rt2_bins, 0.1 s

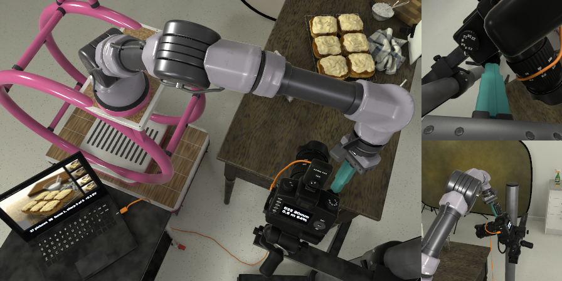R 903 -224 1207, 0 -37 -93, -73 64 -25, 0. Camera 728 -578 2047, -16 38 -91, 92 38 0

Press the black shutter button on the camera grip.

0 128 127 126 128 128 128 255
